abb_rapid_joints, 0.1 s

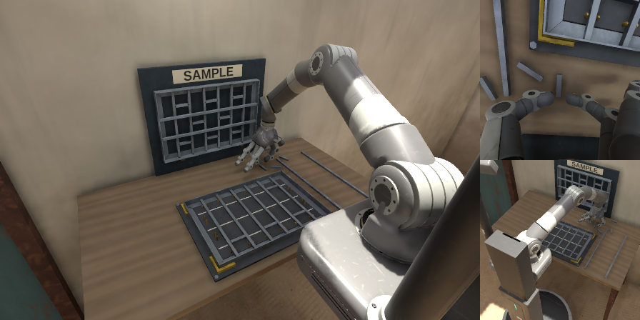R joints 18 63 9 67 -23 60 -123, 730 -133 35, -1 5 -100, -13 99 5, 18, tips 0 -22 158, 30 123 159, 0 19 160, -30 125 157. Torso joints 808. Base. Camera -110 457 680, 74 -41 -53, -47 -88 3
MoveAbsJ [17.7,63.2,9.4,67.4,-23.1,59.7,-122.6], vmax, fine, tool0;
g_MoveTo 18.0;
Set_thumb [0.0,-21.8,157.7];
Set_index [30.3,122.7,158.8];
Set_middle [0.0,19.5,160.3];
Set_ring [-30.3,124.6,157.0];
Set_torso [807.8];
Set_base [0.0,0.0,0.0];

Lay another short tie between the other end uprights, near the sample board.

MoveAbsJ [17.8,63.6,9.4,67.4,-23.1,59.4,-122.5], vmax, fine, tool0;
g_MoveTo 18.4;
Set_thumb [0.0,-21.6,157.7];
Set_index [30.3,125.6,156.0];
Set_middle [0.0,19.8,160.5];
Set_ring [-30.3,124.4,157.6];
Set_base [-0.1,0.0,0.0];
